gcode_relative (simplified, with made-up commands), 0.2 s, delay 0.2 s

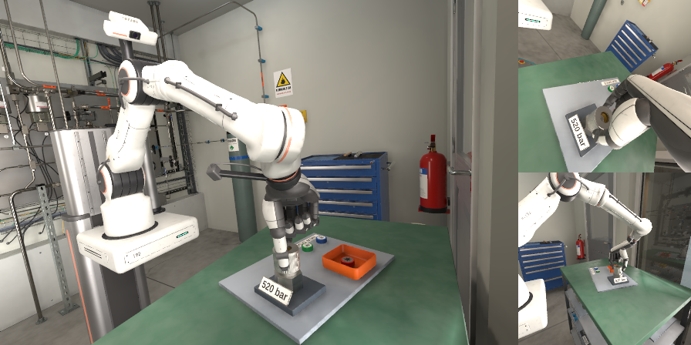R 628 64 107, 0 0 -100, -39 92 0, 34, tips 21 27 177, 21 103 178, 9 61 105, -14 57 94, -30 55 84. Base. Camera 915 -379 364, -60 79 -14, 80 59 -10

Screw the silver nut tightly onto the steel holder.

G91 G1 X0.2 Y0.7 Z-0.5 A0.0 B-0.1 C-19.2 S16.2
M100 (thumb) 0.9 11.3 -2.2
M100 (index) 0.9 -10.5 -3.1
M100 (middle) 0.0 0.0 -3.3
M100 (ring) 0.0 0.0 -2.1
M100 (little) 0.0 0.5 -1.5
